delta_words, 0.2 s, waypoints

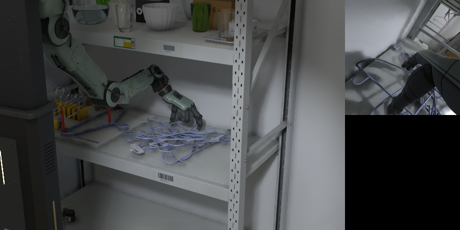R 52 862 2231, 10 99 10, 91 -5 -42, 114, tips 20 -11 148, 30 121 150, 8 123 150, -13 48 80. Base. Camera 901, 0 35 94, 100 1 0

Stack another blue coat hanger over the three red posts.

R right 0 close 13t500507501i500497500m500495500r500500500 B500500501
